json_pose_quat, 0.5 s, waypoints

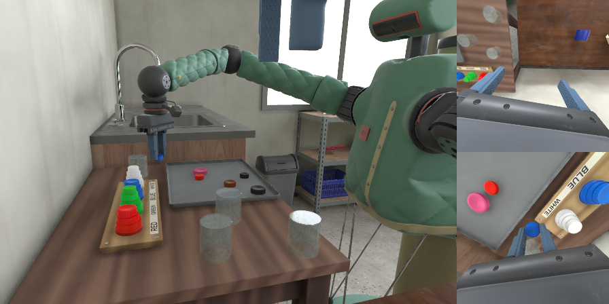R 774 -46 91, 0 0 -100, 46 89 0, 28. L 559 522 334, 0 0 -100, 0 100 0, 110. Camera 621 776 301, -6 -97 -24, -100 6 1
{"right": {"position": [0.774, -0.046, 0.091], "rotation": [0.001, -0.239, -0.971, 0.002], "gripper": 0.028}, "left": {"position": [0.559, 0.522, 0.334], "rotation": [0.001, 0.000, -1.000, 0.000], "gripper": 0.110}}

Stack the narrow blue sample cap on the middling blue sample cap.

{"right": {"position": [0.806, 0.067, 0.101], "rotation": [0.001, -0.295, -0.955, 0.000], "gripper": 0.023}, "left": {"position": [0.559, 0.523, 0.334], "rotation": [0.001, 0.000, -1.000, 0.001]}}
